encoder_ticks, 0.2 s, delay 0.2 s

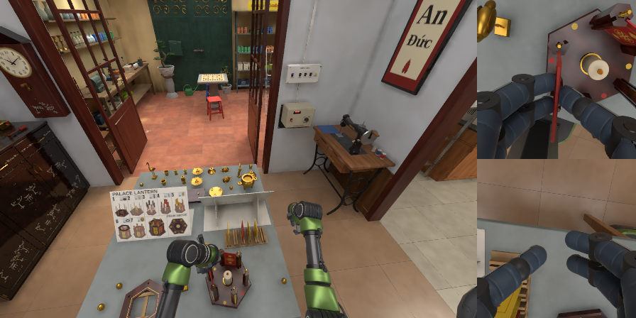R joints 13 11 93 12 -66 149, 594 -339 1028, 2 -14 -99, -97 -23 1, 16, tips 0 -17 145, 12 16 147, -12 16 147. L joints -16 -5 115 29 -83 122, 454 74 1042, 12 6 -99, 27 -96 -3, 0, tips 0 8 145, 12 -8 146, -12 -7 147. Torso joints 822. Base. Head -6 38. Camera 120 -10 1841, 78 -9 -61, -11 -99 0
2199,2172,3109,2184,1302,3747,16,0,-17,145,12,16,147,-12,16,147,1868,1989,3353,2376,1107,3431,0,0,8,145,12,-8,146,-12,-7,147,822,0,0,2048,1976,2478

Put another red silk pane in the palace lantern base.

2199,2172,3109,2184,1302,3747,16,0,-17,145,12,16,147,-12,16,147,1869,1974,3260,2387,1201,3376,0,0,-6,139,12,6,139,-12,7,140,822,0,0,2048,1976,2478
